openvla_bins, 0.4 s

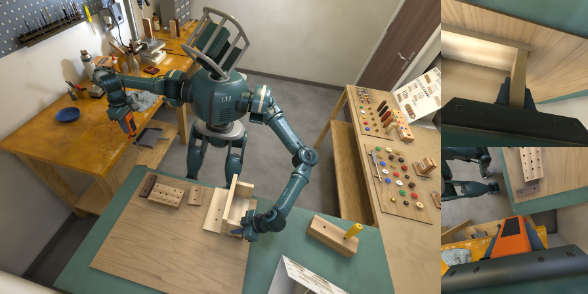R -391 -89 923, -1 66 75, -27 72 -64, 42. L 60 344 909, -65 39 65, -25 71 -66, 18. Base. Camera 978, 5 -67 -74

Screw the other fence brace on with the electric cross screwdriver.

165 186 123 139 201 105 74 129 120 119 128 128 128 3 128 128 128
